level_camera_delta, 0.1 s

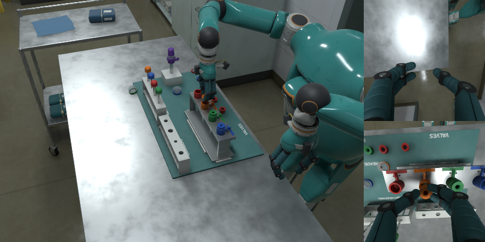R 88 773 1042, 0 100 0, 33 0 -94, 16, tips 0 -17 144, 12 14 145, -12 18 147. L 284 693 602, -1 100 -1, 99 1 14, 34, tips 0 26 145, 12 -25 147, -12 -25 146. Base. Camera 945, 0 65 76, 100 0 0

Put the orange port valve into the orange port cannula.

R500515500499499500485t500511496i500496499m500488496 L500500500500500500499i500500500m500500500 B500500500
